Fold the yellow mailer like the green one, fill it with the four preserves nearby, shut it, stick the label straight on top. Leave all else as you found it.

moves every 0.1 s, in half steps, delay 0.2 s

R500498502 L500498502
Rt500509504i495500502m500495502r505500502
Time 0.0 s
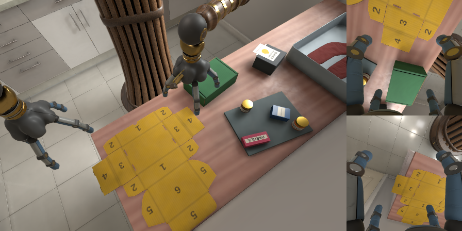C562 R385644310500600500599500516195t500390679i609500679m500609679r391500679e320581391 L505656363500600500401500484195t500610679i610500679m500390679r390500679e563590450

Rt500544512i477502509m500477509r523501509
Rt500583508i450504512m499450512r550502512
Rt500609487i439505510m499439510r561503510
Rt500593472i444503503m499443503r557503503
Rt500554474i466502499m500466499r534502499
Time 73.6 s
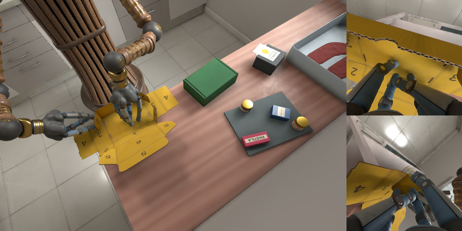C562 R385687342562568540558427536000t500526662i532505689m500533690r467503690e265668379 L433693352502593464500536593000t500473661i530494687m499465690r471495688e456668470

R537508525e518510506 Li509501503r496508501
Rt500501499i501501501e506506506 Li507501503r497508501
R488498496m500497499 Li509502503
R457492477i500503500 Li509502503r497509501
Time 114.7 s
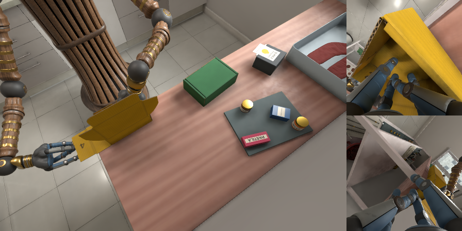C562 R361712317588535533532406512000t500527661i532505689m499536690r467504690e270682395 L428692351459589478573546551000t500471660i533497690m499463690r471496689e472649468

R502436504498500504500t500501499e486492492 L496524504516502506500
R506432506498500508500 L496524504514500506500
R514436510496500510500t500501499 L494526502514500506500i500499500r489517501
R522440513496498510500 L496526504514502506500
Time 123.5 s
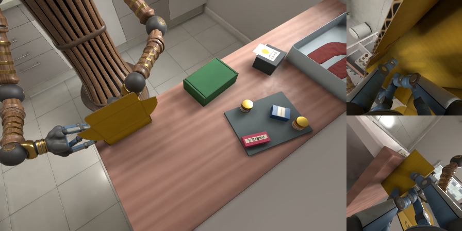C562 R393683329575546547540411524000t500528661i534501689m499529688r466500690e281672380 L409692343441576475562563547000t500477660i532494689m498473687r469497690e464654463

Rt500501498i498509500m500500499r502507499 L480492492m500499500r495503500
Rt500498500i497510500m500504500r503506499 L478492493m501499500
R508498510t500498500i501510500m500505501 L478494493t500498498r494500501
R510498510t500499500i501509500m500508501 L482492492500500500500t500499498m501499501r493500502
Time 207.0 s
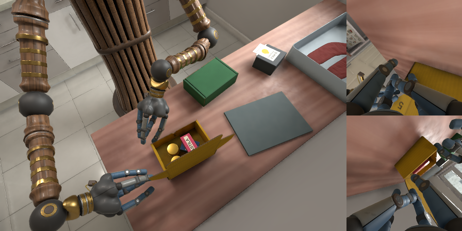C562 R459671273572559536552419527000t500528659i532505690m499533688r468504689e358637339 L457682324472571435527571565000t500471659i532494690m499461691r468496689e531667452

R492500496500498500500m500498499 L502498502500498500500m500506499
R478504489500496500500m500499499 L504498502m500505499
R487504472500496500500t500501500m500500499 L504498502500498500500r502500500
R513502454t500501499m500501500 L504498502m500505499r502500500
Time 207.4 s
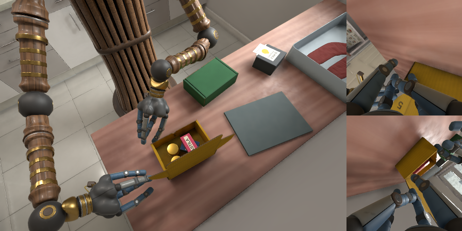C562 R456671271572559538552419527000t500527659i532505690m499532688r468504689e359635338 L458682324472571435526571566000t500471660i532494690m499463691r468497689e531667452

R535490465t500499500m500502500 L506498500500498500500
R548480497t500500499m500501500 L508500502r499500500
R537478521t500501499e506502500 L504498504500498500500
R517484538t500497503m500497500e480524512 Lr495500501
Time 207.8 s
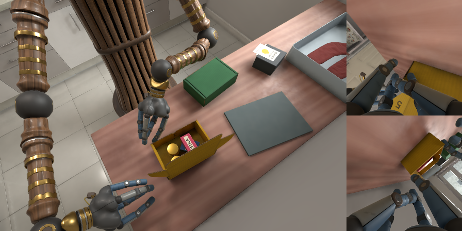C562 R462670265571558539552419527000t500527659i532505690m499534688r468504689e368626333 L459682323473571435525570566000t500472660i532494690m499463690r472497688e531667452

R497492546t500498503e468536521
R487498548m500496500
R487504546t500503498 Lt500499499m500504499r496499501
R491506546m500496500 Lr496498501
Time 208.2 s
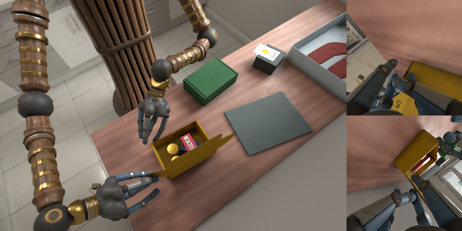C562 R463668273571559538552419528000t500526661i532505690m499533688r468504689e361634338 L459682324473571435525570566000t500472660i532494690m499463690r470498689e530667452

R497506542m501495499
R503506536m502498500 Lt500499499m500502499r496498501
R509502530 Lr495498502
R509502524m503498500 Lm500501500
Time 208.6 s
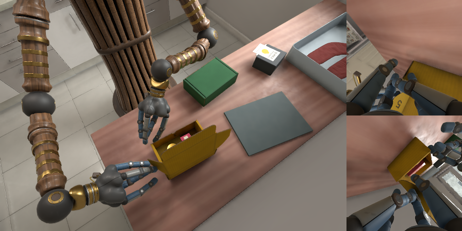C562 R462670282572559538552419528000t500527661i532505690m497532689r468504689e356642343 L459682324473571435525570566000t500472660i532494690m499464690r470497689e530667452

R506500516t500502498 Lm500501500r494498501
Rm503498500 Lr499498500
Rm503498500 Lm500501500r503498499
R502498504t500502498m504499500 Lm500502500r498500500
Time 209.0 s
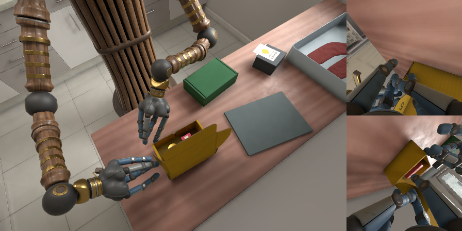C562 R463670285571559538552419527000t500526661i532505690m498533689r468504689e356644345 L459682323474571435525570567000t500471660i532494690m499463690r470496690e530667452

Lr500501500
Lt500499499m500503500r500501500
Rt500502498m503498499 Lm500505499r493501501
Lm500506499
Rt500501499 Lm500505499
Rm503497499 Lt500499499m500504499
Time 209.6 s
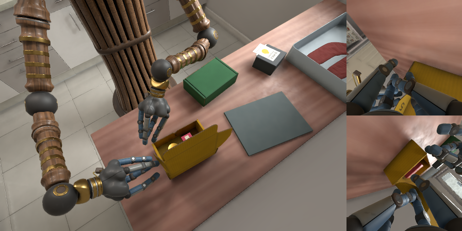C562 R463670285571559538552419527000t500526661i532505690m499533689r468504689e356644345 L459682323474571435525570566000t500472660i532494690m499463691r476496688e530667452

Rt500501499m503499500
Rt500501498 Lt500500499
R500498500t500501499 L500496510
R498494488t500501498m502499500 L505490532498502500500
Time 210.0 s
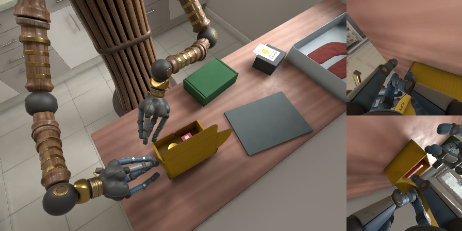C562 R463670285571559538552419527000t500526661i532505690m499533689r468504689e356644345 L459682323474571435525570566000t500472660i532494690m499464690r476497688e530667452

R497490474t500502498m502496499 L513482552498504500500t500496496
R501490462 L533476561498510500500t500497497
R499494458m501495499 L555476561498518502500
R479508468m501497500 L575476560498520502500e574464570
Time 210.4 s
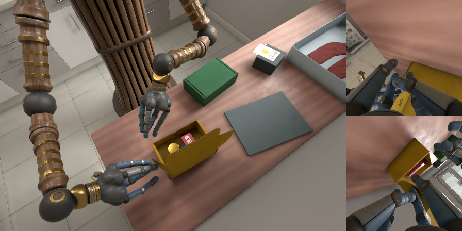C562 R463669279571558539551419527000t500526661i532505690m500532689r468504689e359639341 L462679333471570435528571564000t500472659i532494690m499464690r476497688e533668462

R456522487m500498499 L589476560498520502500
R436528508m499501499e460518517 L597478554498520502500
R431530528498504502500t500502498m499501499 L599482544498520502500
R435524558498508504500m500504500 L597488532498520502500m500502499
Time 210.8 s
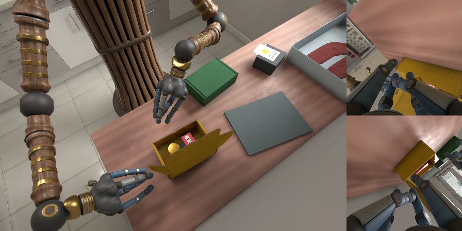C562 R454673275571559538552419528000t500526661i532505690m499533689r468504689e355639341 L480674346461568438536574558000t500472659i532494690m499464690r476497688e548660479

R450514581498510504500m500507501 L597494520498520504500
R472506591498512506500t500501499m500499500 L602498514498520504500
R492498592498512506500t500499501m500498500e470562577 L608502507498520504500m500501500
R512492596500514506500t500500501m500498500e486554572 L610502501496520504500m500502500
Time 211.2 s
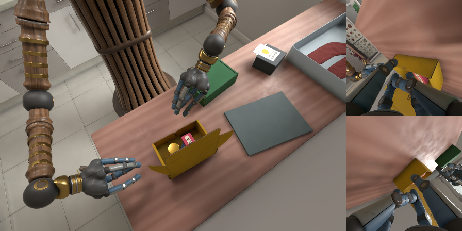C562 R443677288572561532556421525000t500527659i532505690m499538689r468504689e344651353 L498672351452566442541575551000t500472659i532494690m499464690r476497688e557651489

R526488595500514506500m500497500 L606502499496520504500
R540486595500514506500m500496500 L600502496496518504500m500501500
R548484593500514504500t500501499m500498500 L592502490496518504500
R552488587500514504500t500501499 L578504482496518502500
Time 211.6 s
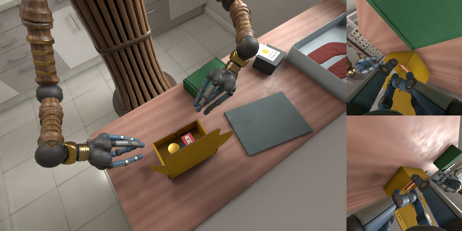C562 R448675311572566521563425518000t500527660i532505690m499535690r468504689e342668375 L525673351440562449546579541000t500472659i532494690m499463690r476497688e564642491

R554492579500516506500m500498500 L565506472498516502500
R558498573500518504500t500502499e533530547 L555512453500514502500
R562504567500520502500 L546516431500512500500
R565508560500522502500t500501499 L542516417498510500500e505464388
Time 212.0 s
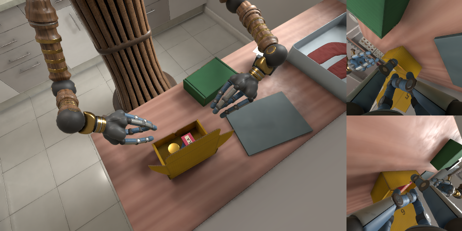C562 R460674328572569510568427510000t500527660i532505690m499536690r468504689e349677389 L541675345432559457549581533000t500472659i532494690m499463690r476497688e568638477

R571512558500520502500t500501499m500496499 L542514411498508500500e499456378
R575514554500520502500 L544508409500504498500m500502500e491454376
R577514548500522502500 L542498411t500498498e483452378
R581518542500520502500 L530486423m500503499e481454396
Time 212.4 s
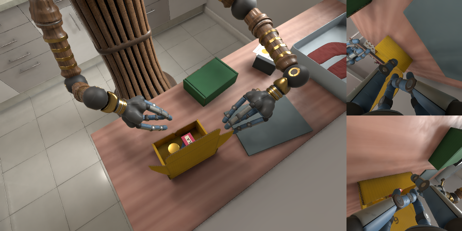C562 R474676339571570500570429500000t500527661i532505690m499536690r468504689e357681398 L550678328428557461550582529000t500472659i532494690m499463690r476497688e568631458

R587520540498518500500 L513478440500498496500t500497498m500505499
R581518532498516498500m500498499 L487468456m500505499
R569516522500514498500 L461456471t500497497m500502500
R550510505500510498500m500498500 L456462493t500500499m500503499
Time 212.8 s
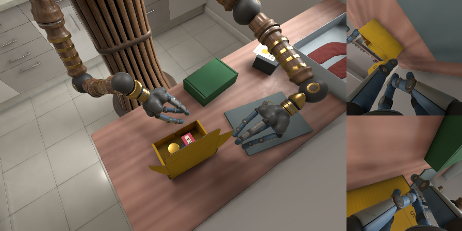C562 R496681349569571489570430488000t500528661i532505690m499535690r468504689e366682400 L555673311428558462550582529000t500471659i532494690m499463690r476497688e564621434

R532506489m500501500 L464480513m500504499
R516504488 L473492529t500499499e511514534
R504500494m500497500 L477496535t500499500m500502500e511514538
Rt500501499m500498500 L477498537e507518536
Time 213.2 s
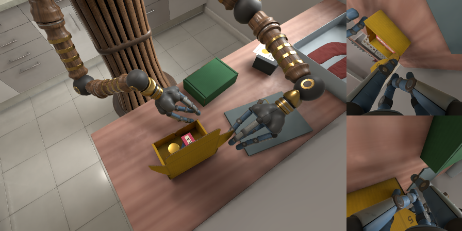C562 R504683349569571486569429485000t500528660i532505690m499537690r468504689e369681395 L547668312429559461551581529000t500472659i532494690m499464690r476497688e566622438

Rr499500500 L473502535e503520532
Rm500495499 L471504531t500500499m502505499e501518526
Rr499501501 L469504527e499516522
Rr499502501 L466504521t500500499m504505498e496516514
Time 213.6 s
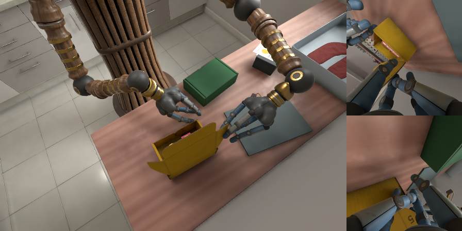C562 R504683348569571486569429485000t500528660i532505690m499537690r471502688e369680394 L542669320429559461551581529000t500472660i532494690m496464690r476497688e568626450

Rr497503501 L468504513e496512506
Rt500501499r496503501 L472502507m505504499e496508500
L476502505m506502500e496506496
Rr494503501 L482502504e496502494
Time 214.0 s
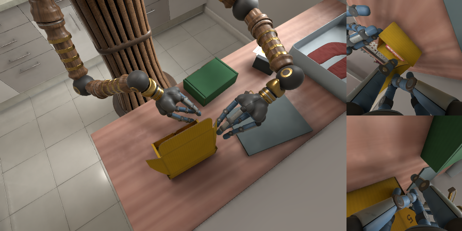C562 R504683348569571486569429485000t500528660i532505690m499536690r472502689e369680394 L536670323429558461550581529000t500473660i532494690m496467689r476497688e568629453

Lm507503499
Rr494504501 Lm506505499
Rr493504501 Lm505505498
R496498500 Lm505503499
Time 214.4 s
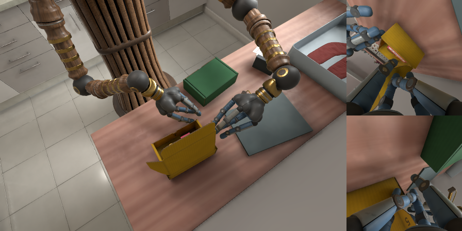C562 R504683348569571486569429485000t500527660i532505690m499536690r470503689e369680394 L535670323429558461551581529000t500473660i532494690m499467689r476497688e568630454

R480492510498498500500t500500499 Lt500500499m505503499
R458486521500496500500e487514534 Lm505501500
R438482513500490498500t500499501m500497499r500499500e481514538 Lm504501500
R426480492500484498500t500501500r503498500
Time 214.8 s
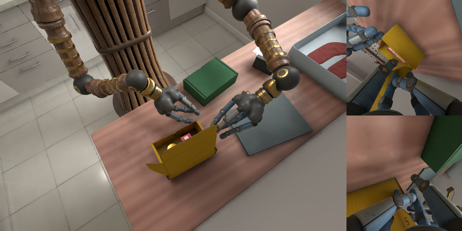C562 R500682350570570487569429486000t500527660i532505690m499536690r464506690e368682399 L535670323429558461551581529000t500474660i532494690m500468689r476497688e568630454

R415480474500480498500t500502499 Lt500499499
R407480462500480498500t500501499r503499500 Lt500499500m503502499
R403482456502480496500m500498500 Lt500499499
R403484452502480496500m500498500 Lt500499500
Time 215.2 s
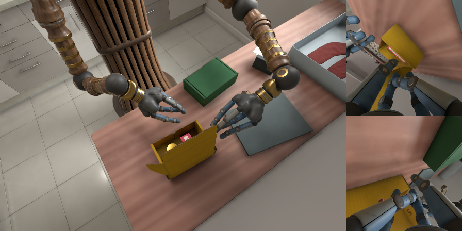C562 R482677345573569495569427496000t500527661i532505690m499535690r467504690e363684406 L534670323429558461551581529000t500474660i532494690m500468689r476497688e568630454

R411490450500480498500t500502498m500498500e449482455 Lm502500500
R419494450500480498500t500503498m500497499 Lt500500499m502499501
R423498442502480496500m500496499 Lt500500499
R426500434502480496500t500503497 Lm502500501
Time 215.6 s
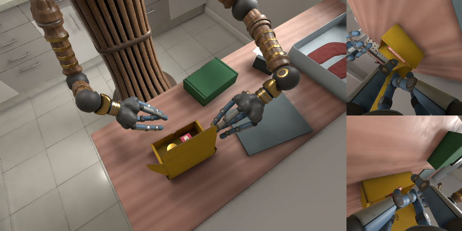C562 R463675335574567506566425506000t500528660i532505690m499536690r468504690e354681400 L534670323429558461551581529000t500473660i532494690m500467689r476497688e568630454

R428504424502480496500t500501498m500498500 Lm502503500
R432504418502480494500 Lm502505499
R442502413502480494500t500500499m500497499 Lm501505498
R454502411502482496500t500504497m500496499e466440407 Lt500499499
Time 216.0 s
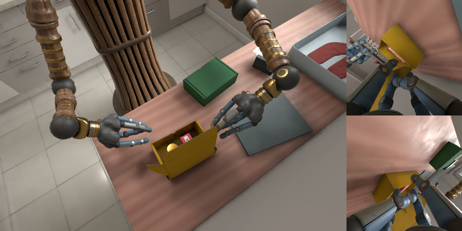C562 R448676318575563519562423515000t500528660i532505690m499537691r468504690e343674385 L534670323429558461551581529000t500474660i532494690m500467690r476497688e568630454

R472500411500482496500e480436406 Lt500500499
R488500414500484496500m500498500e500434408 Lm501507498
R508498412500486496500t500500499e520428405 Lm501507498
R526494407500488498500t500500499m500497499 Lt500499499m501508498
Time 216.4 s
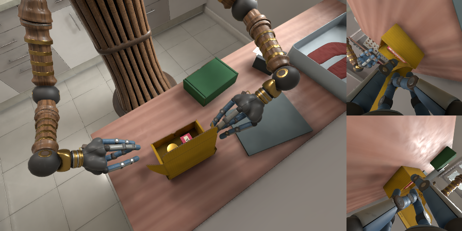C562 R441676298574560531556420523000t500529660i532505690m499537690r468504690e339660364 L534670323429559461551581529000t500475660i532494690m500470688r476497688e568630454

R538488413500490498500m500496499 Lt500499500m501508497
R544486427498490498500t500500499 Lt500499499m501509497
R553482449498494500500t500501499m500499500 Lt500500499
R561476471
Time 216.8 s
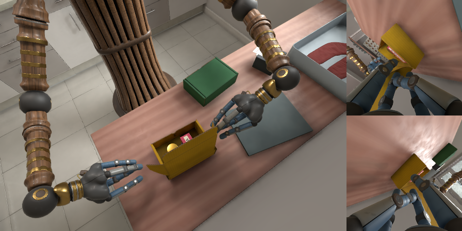C562 R449674279572558539551418527000t500527660i532505690m499536690r468504690e350642344 L534670323429559461551581529000t500475660i532494690m499472688r476497688e568630454

R558478487m500498499 Lt500501500m501509497
R546482497m500497499 Lt500499499m501510496
R526492519e506502500 Lt500499500
R507502546 Lm500505498
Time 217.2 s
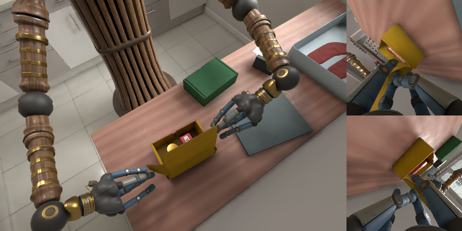C562 R460669274571558540551419528000t500527660i532505690m499536690r468504690e359635338 L534670323429559461551581529000t500476660i532494690m499473687r476497688e568630454

R501504550t500502499m500498500 Lt500500501m500495500
R507504542 Lt500500499m500492500
R515502534m501497500 L490498500t500501500m500491501
R521502530t500501499 L480498498t500501500m500490502
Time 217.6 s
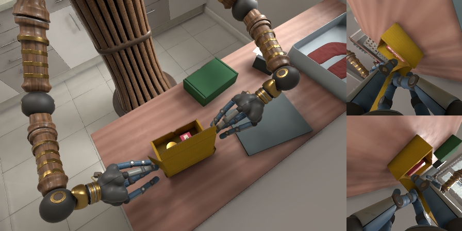C562 R463670283571559538552419528000t500528660i532505690m498534690r468504690e356642343 L534670323429559461551581529000t500475660i532494690m499471686r476497688e568630454

R525500525 L472496495t500500501m500493503
R527498521m502497499 L472494489t500498500m500497502
R520500516t500500499 L478496491m499498502
R508500508 L492498496t500497499m499499502
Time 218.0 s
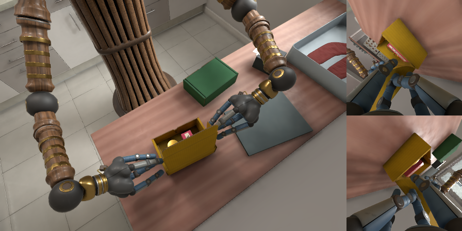C562 R468670288571559539552419528000t500527661i532505690m498534690r468504690e357644345 L529670322429559461551581529000t500475660i532494690m500469687r476497688e567631453

R488498492t500499500m502497499 L516498506t500498499m500499502e502492498
R469498473t500500499m502497499 L542496513e506488502
R467494459m502496499 L554492505t500499499m499502500e506484492
R477490451498500502500t500501499 L550490491e503478476
